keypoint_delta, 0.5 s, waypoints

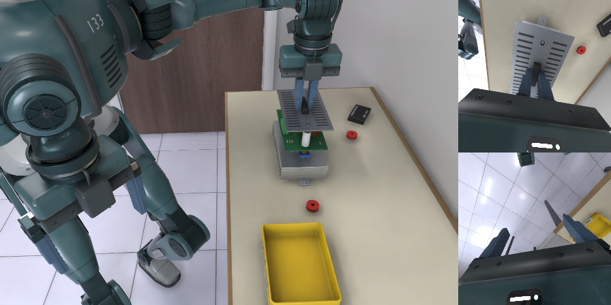R -178 379 279, 0 100 0, 67 0 74, 110. L 145 421 631, 0 100 -1, 100 0 2, 13. Base. Camera 1325, -2 66 75, 100 3 0

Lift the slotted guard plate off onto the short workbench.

R500500500 L504480582482500516519501490
